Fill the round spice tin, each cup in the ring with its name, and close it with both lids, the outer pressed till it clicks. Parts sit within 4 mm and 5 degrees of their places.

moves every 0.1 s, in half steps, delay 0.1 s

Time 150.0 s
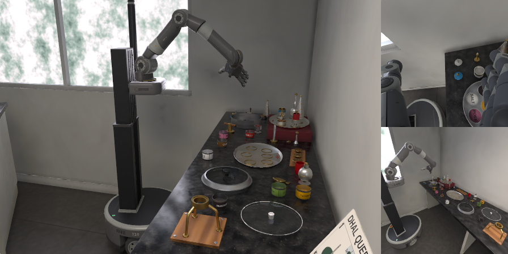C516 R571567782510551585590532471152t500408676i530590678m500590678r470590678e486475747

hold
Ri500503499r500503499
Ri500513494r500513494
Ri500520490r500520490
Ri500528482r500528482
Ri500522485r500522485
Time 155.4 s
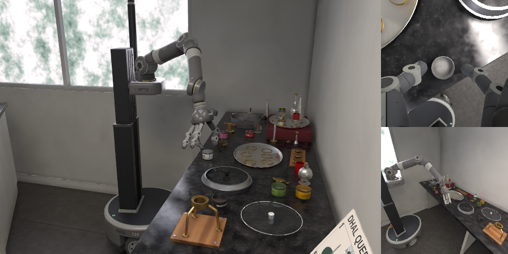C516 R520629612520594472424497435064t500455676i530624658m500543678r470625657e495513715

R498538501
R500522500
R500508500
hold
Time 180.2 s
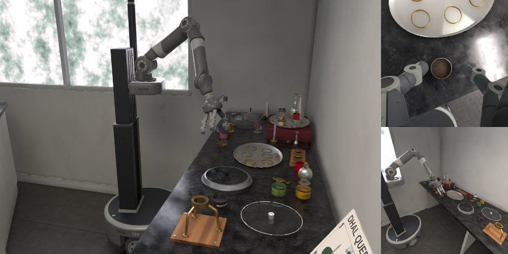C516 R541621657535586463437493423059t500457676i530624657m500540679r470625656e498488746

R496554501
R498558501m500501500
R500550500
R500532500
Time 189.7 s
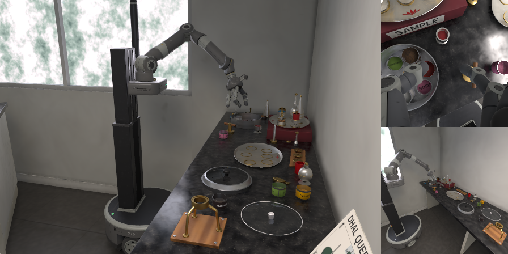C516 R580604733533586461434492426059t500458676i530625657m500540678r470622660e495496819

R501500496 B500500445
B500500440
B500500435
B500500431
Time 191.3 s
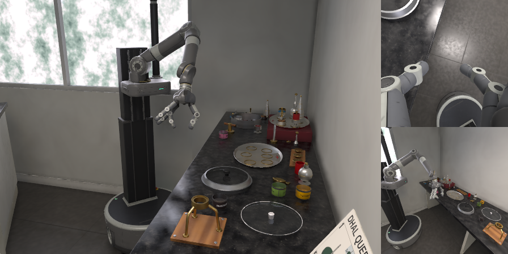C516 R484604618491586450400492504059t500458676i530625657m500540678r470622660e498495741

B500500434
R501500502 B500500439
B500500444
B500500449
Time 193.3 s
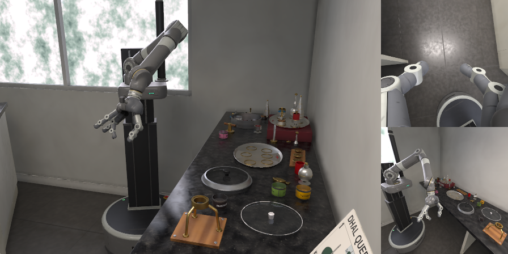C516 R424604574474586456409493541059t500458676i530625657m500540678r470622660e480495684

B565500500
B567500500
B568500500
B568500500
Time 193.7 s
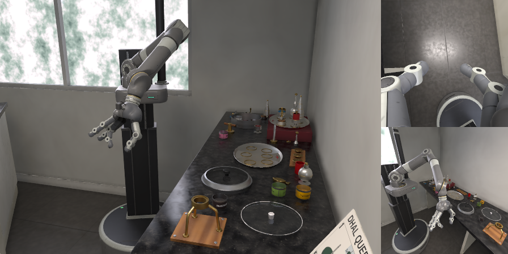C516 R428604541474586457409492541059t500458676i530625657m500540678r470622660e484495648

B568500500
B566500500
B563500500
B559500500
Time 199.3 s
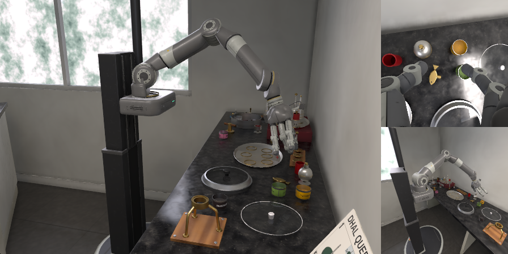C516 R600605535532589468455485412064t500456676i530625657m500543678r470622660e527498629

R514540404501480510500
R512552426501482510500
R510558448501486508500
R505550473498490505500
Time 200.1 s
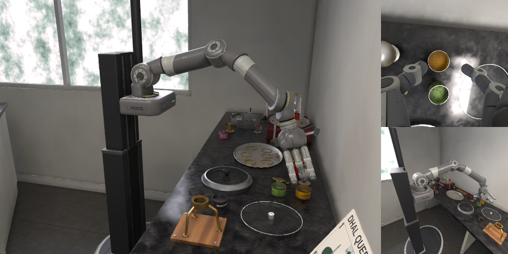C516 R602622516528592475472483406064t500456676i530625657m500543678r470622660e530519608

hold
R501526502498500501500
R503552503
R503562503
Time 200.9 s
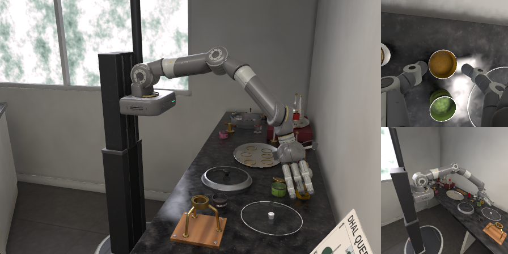C516 R602636517528592474472482406064t500456676i530625657m500543678r470622660e532527606

hold
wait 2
Rt500504500m500495500r500503497
Rt500505500
Rt500505500m500495500
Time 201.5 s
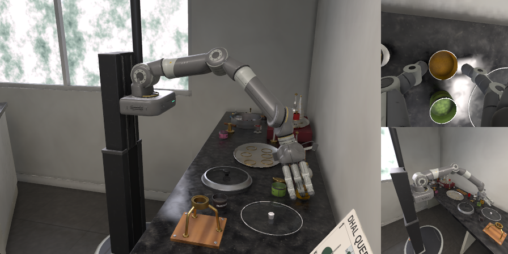C516 R603636517528592474472482406063t500456676i530625657m500542678r470622660e532527606

Rt500505500m500494500
Rt500505500m500494500
Rt500505500m500494500
Rt500501500m500499500
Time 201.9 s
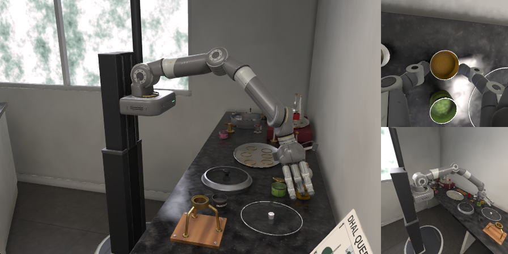C516 R603636517528592474472482406051t500462676i530625657m500535679r470621660e532527606

Rt500503499i500499501m500494498r500503498
Rt500505498i500495505m500491497r500498501
R500498500i500492507r500495504
R500490500t500506499i500492507r500492506
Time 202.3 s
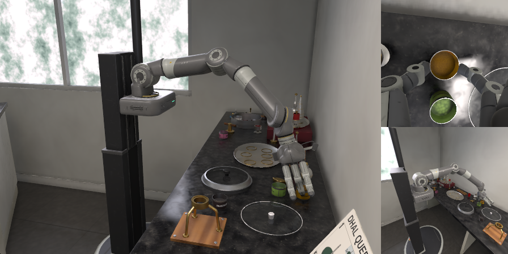C516 R603636517528592474472482406048t500462676i530621661m500533678r470619661e532527606

R500466500i500492506m500493499r500492506
R499442503500498500500i500494505r500492506
R498418511500492500500i500495503r500492505
R496408527500486500500i500495503r500493505
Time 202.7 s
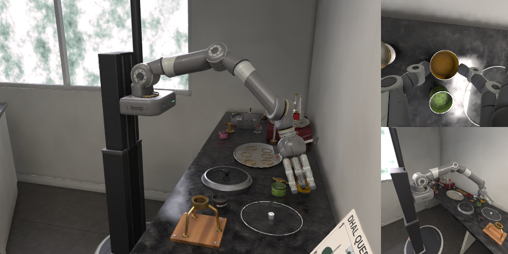C516 R602625518529592474475482405048t500463676i530612667m500534678r470610669e530518608

R495418553500480500500
R495438578500478500500i500494504m500492498r500496502
R497458594501478502500i500494504r500499500
R495476603501478502500e483440555
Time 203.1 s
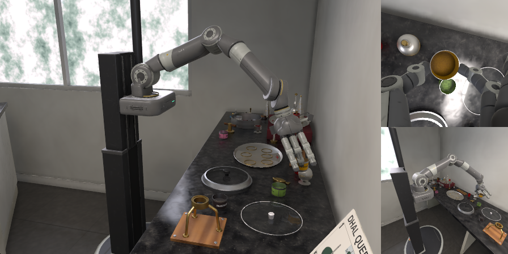C516 R602610534534592479490481402048t500463676i530606671m500534678r470604672e525500617

R494488604501478502500r500497501e482448551
R494494606501478502500e479452543
R494498606503478501500e477456538
R494500606503478501500e478460535
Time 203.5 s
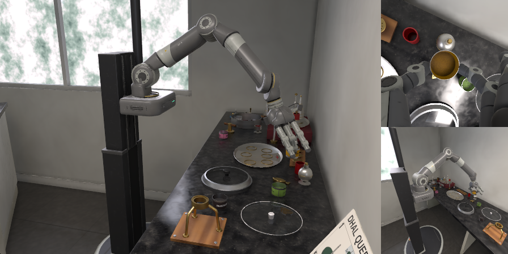C516 R601608554536592484505481402047t500463676i530604673m500534678r470602673e522491626

R494500604500478500500e478464533
R494500604500478500500
R494500604501478502500
R496500605503478501500
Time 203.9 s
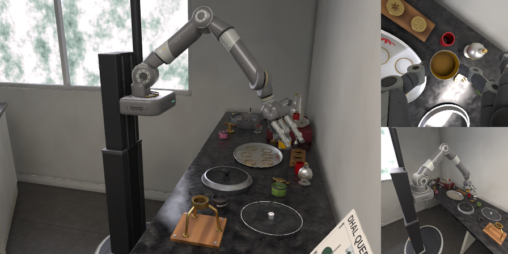C516 R599608581538592491523481405047t500463676i530603673m500534678r470601673e515481635

R496500605503478501500
R494500604500478500500
R494500604500476500500
R496500605503476501500
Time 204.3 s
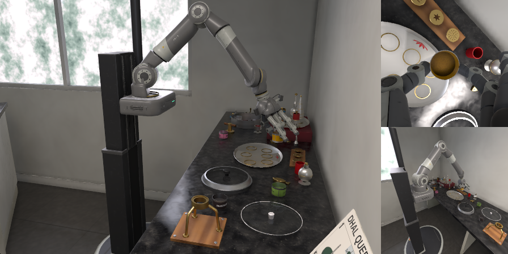C516 R598608604539592498540481410047t500463676i530603673m500534678r470601673e510475641

R496500605503478501500
R494500604500478500500
R494498606500478500500
R496498605501478502500
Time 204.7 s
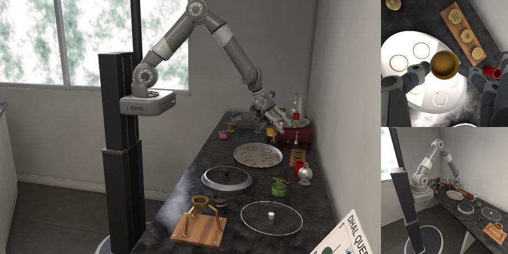C516 R597609625539592504553481417047t500463676i530603673m500534678r470601673e508473645

R495500603501478502500e492496539
R494502604502478499500e492496537
R494500604502478499500e492498532
R494498604500478500500e492500532
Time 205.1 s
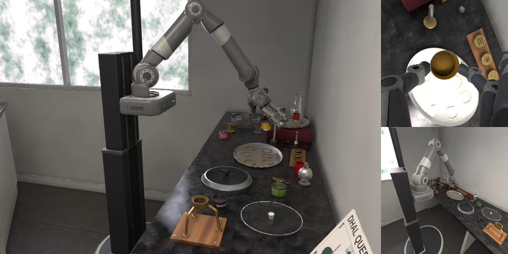C516 R597609649538592511566481427047t500463676i530603673m500534678r470601673e505472654

R496498605500478500500
R496500605500478500500
R496500605502478499500
R496500605502478499500
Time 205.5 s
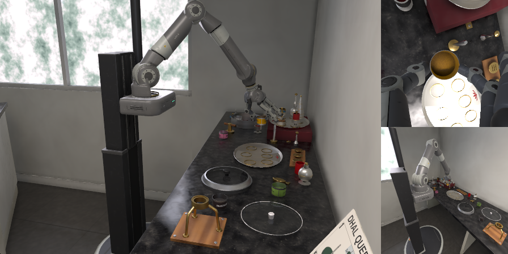C516 R596608672535592517578481440047t500463676i530603673m500534678r470601673e504472662

R495498603500478500500
R494498604500478500500
R494498606500478500500
R495500603500478500500
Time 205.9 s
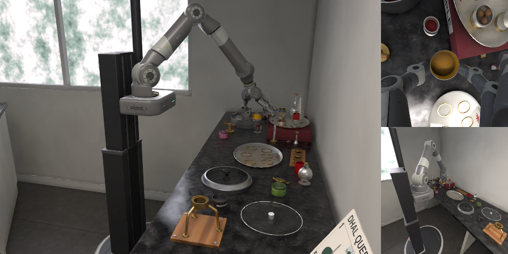C516 R594608699531592523588481456047t500463676i530603673m500534678r470601673e503475672

R495500603502478499500
R495500603502478499500
R495498603500478500500
R494498606500478500500
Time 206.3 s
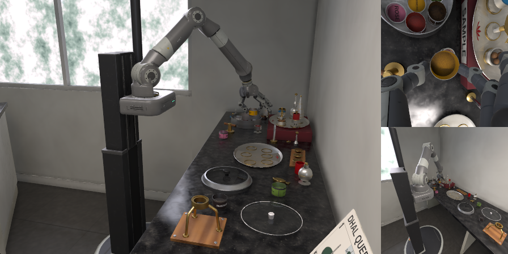C516 R594608722527592528594481472047t500463676i530603673m500534678r470601673e504480681

R496500605502478499500e501532546
R495504603502478499500e503536546
R495508603502478499500e507538540
R495514601502478499500e513544538
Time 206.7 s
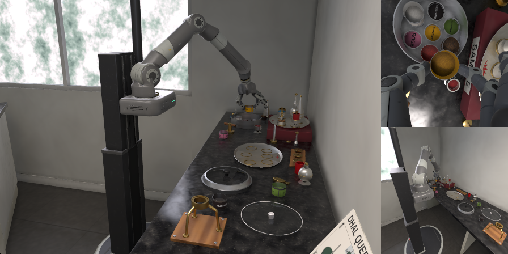C516 R593609746521592532598482488047t500463676i530603673m500534678r470601673e505488691

R496526586499480498500e516548533
R498534568499484498500e518548528
R500536542502488499500e518540515
R500532517502490499500
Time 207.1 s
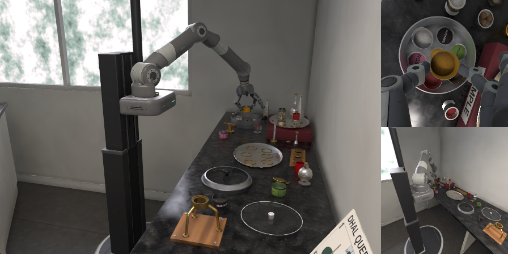C516 R592615761517592534598482500047t500463676i530603673m500534678r470601673e507496697

R501518502
hold
hold
hold
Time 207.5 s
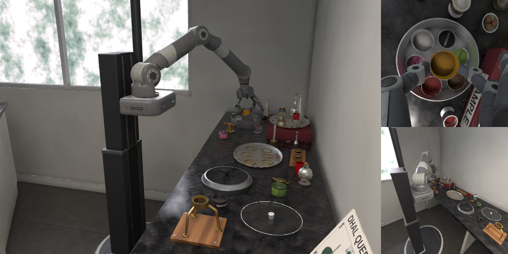C516 R592619762516592535598481503047t500463676i530603673m500534678r470601673e509500697

R504526499503502501500
R508552497504502501500t500504499i500502499m500494499r500501500
R505562496i500503498m500495499r500503498
R502552499i500504497m500496499r500505497
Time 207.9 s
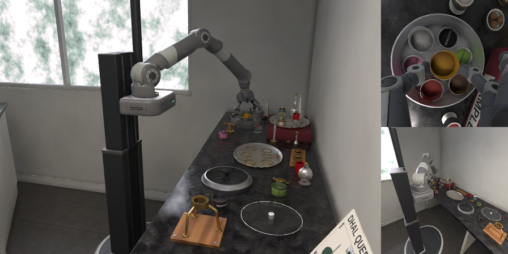C516 R593628762516592536598482502048t500463676i530605672m500534678r470602673e513506697

R498538501t500503499i500505496r500506496
R499526498r500507496
R501514497i500504497r500506497
R499508498i500504498m500496500r500505497
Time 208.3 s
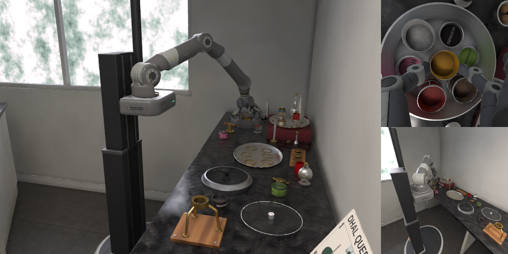C516 R593634762516592537598482502048t500463676i530609668m500534678r470609669e515509697

Ri500504498r500503498
Ri500503498r500502498
Rr500502499
Ri500501499r500502499
R500500500t500502500m500497499
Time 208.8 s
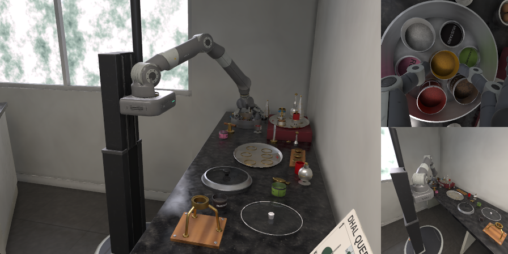C516 R593635762516592537598481502048t500463676i530613666m500534679r470613666e515510697

Rt500501500m500499500r500499500
R500502500t500499500i500499501m500501500r500498501
Rt500498500m500502500
Rt500496500m500504500
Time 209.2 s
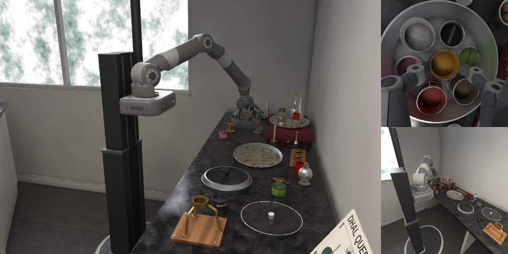C516 R593635762516592537598481502051t500461676i530613666m500536679r470613666e515510697

Rt500495500m500504500
R499498498t500497500i500503498m500504500r500503498
R499486498i500507494r500507495
R500474500i500509493r500509493
R500460500i500508494r500508494
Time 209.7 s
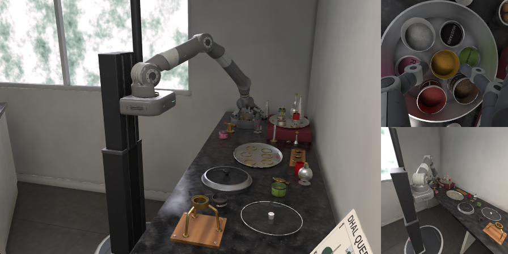C516 R593634762517592537598481502058t500458676i530616664m500540679r470615664e515509697

R497450497499504503500i500505496r500506495
R488440483499518503500i500502498m500500499
R477436465499530503500
R463446449501534504500r500503497
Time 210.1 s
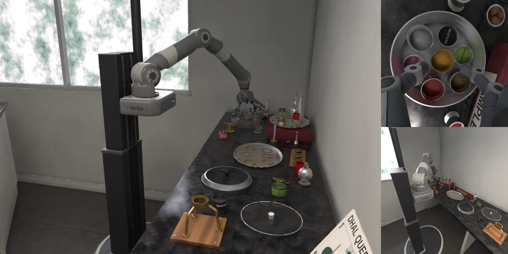C516 R592624760518592535598482496059t500458676i530623658m500540679r470623659e510501697

R456466435506536504500i500503497
R456482426510536503500
R453490425511534501500
R449496427511534501500i500504496
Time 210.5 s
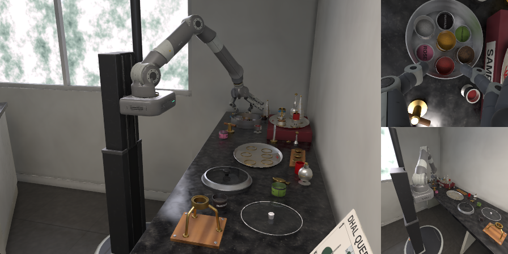C516 R583615747525591534594485469058t500458676i530622660m500540678r470622659e502485691

R449500427509534501500
R451502426507534502500
R454502427505534502500i500504496
R454500429500534506500
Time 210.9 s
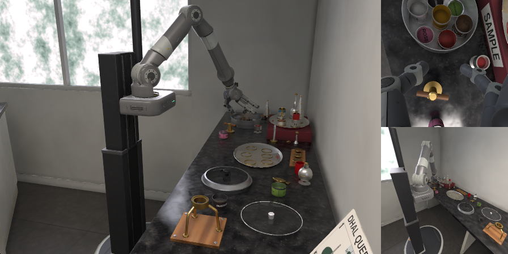C516 R572615731535588532582489444059t500458676i530622659m500540678r470622659e500474675

R454502435495532510500
R463502454495526510500
R475500464494520508500
R481502464494518508500
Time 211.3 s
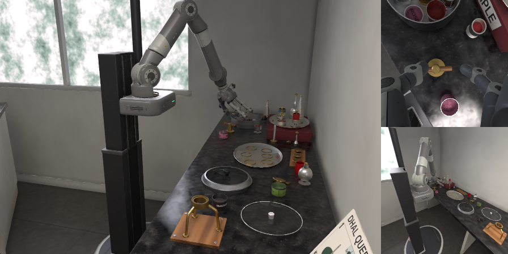C516 R562615716536591522565492424059t500458676i530622659m500540678r470622659e489468678

R477500465493518511500e449500560
R471500459492522513500e444506566
R468500450491528518500e445510561
R466500444490530520500e456512551
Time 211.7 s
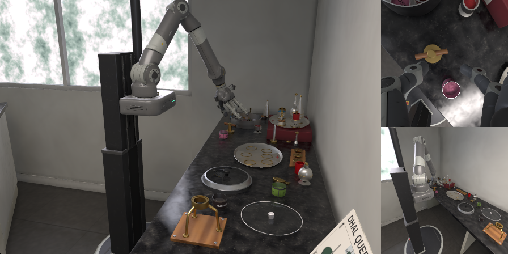C516 R556615707530594513553494415059t500458676i530622659m500540678r470622659e478468689

R465504442491530518500e471512538
R469510447494528515500e486510526
R474518456496524512500
R484522472498518507500
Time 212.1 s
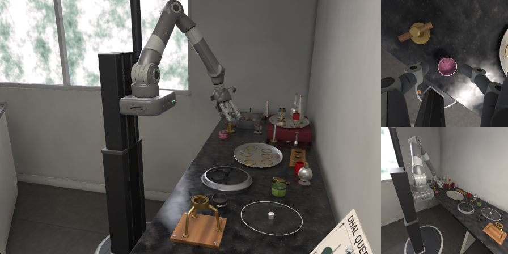C516 R549616695520598503533496406059t500458676i530622659m500540678r470622659e475470695

R491520486499512504500
R495512493
hold
hold
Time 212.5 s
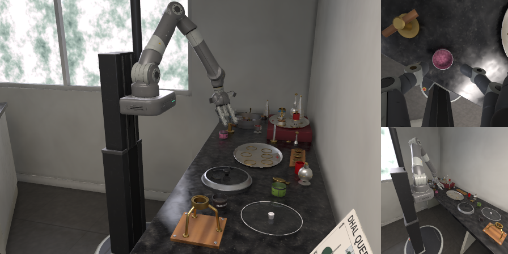C516 R547620692517598501526497403059t500458676i530622659m500540678r470622659e477472696

R500526500t500498500m500502500
R501552502t500497500
R503560501
R500554500
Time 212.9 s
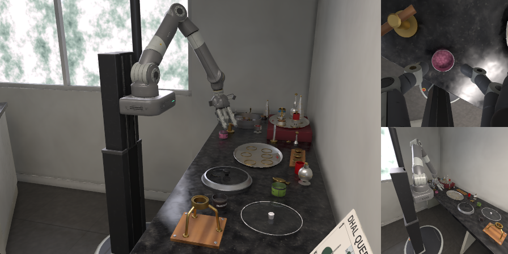C516 R547625692517599501526496404061t500457676i530622659m500541678r470622659e481475697

R497538499
R499522498
hold
hold
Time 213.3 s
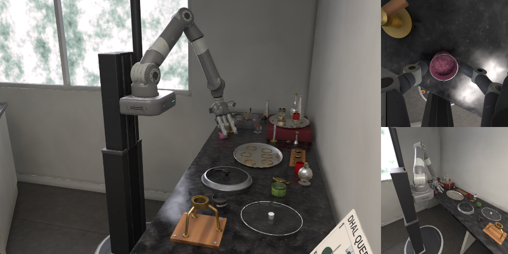C516 R547635692517598501526496404063t500456676i530622659m500542678r470622659e489479696

R498498501
hold
R500500500t500504500i500503497m500496500r500502498
Rt500505500
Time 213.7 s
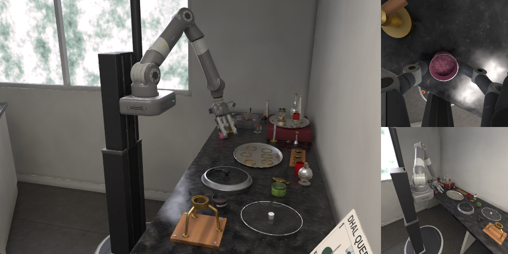C516 R547635692517598501526496404063t500456676i530622659m500542678r470622659e489479696

Rm500496500
Rt500505500i500503497m500496500
Rt500505500m500496500
Rt500505500m500496500
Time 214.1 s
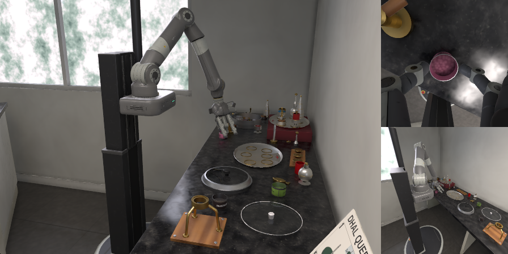C516 R547635692517598501526496404054t500460676i530621660m500538678r470621660e489479696

Rt500505500m500496500
Rt500502500
Rt500504499i500500499m500492499r500499500
Ri500496503m500492498r500495504
Rt500505499i500495504m500491498r500494505
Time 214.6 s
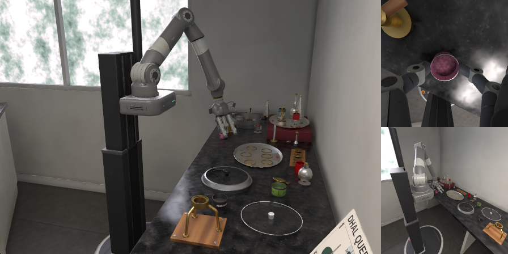C516 R547635692517598501526496404049t500463676i530618662m500535678r470619662e489479696

R500496500t500506499i500496503r500496503
R500488500r500498502
R500468500i500499500r500498501
R501446502
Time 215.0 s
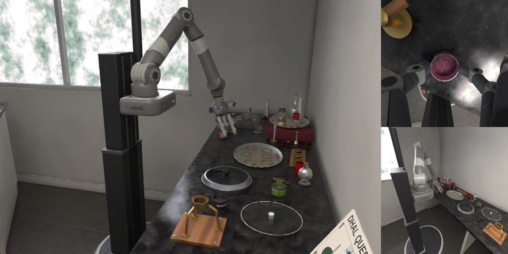C516 R547633692517598501526496404048t500463676i530610669m500535678r470613667e488478696

R507426519
R516418539
R527436565
R536462585
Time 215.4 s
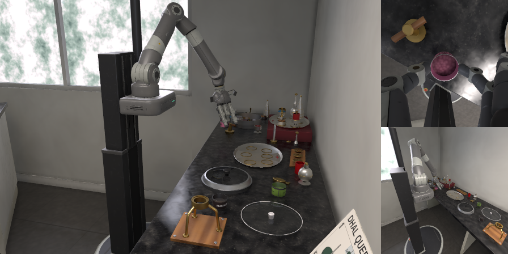C516 R549617698518598502526497403048t500463676i530605672m500535678r470607671e475473698

R542480596500502500500
R542490598i500505496r500504497e491548554
R540496598e497552554
R540500598e505552545
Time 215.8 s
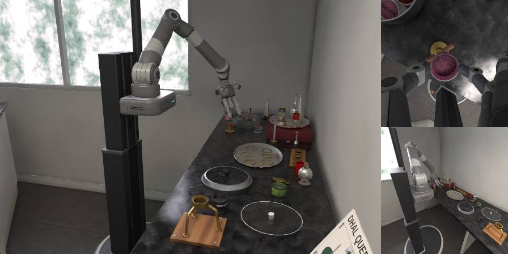C516 R559612721517599501525497403048t500463676i530605672m500535678r470606672e471483712

R542500598e511552538
R542500596e514554535
R540498596502502499500e519556531
R539500594
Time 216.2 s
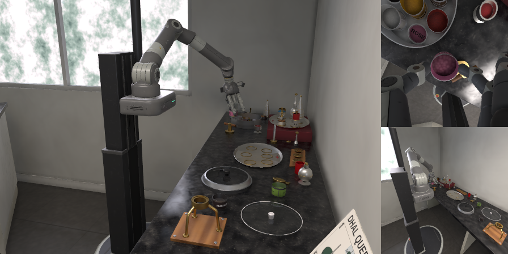C516 R569613743517599500524496403048t500463676i530605672m500535678r470605672e474496720

R536506585
R531512572
R521518548
R512522528
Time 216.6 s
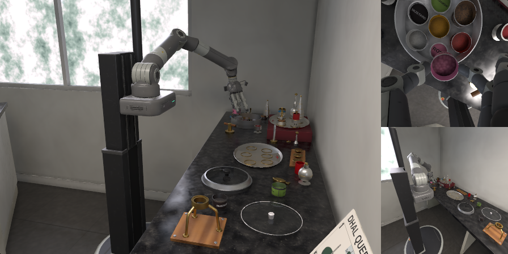C516 R575615758517599500524496403048t500463676i530605672m500535678r470605672e479506724

R506514511
hold
hold
hold
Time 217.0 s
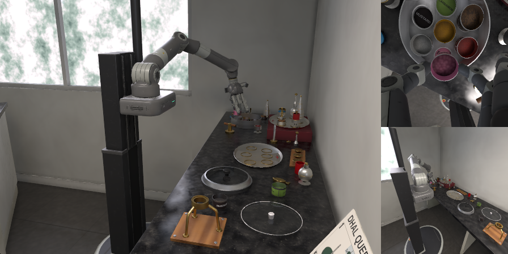C516 R576617761517598501524497403048t500463676i530605672m500535678r470605672e481510725

R499524498
R499552498499502498500t500504499i500508495m500494499r500507495
R499560498i500509494m500495499r500508494
R500552500500500500500t500503499i500509493r500509494
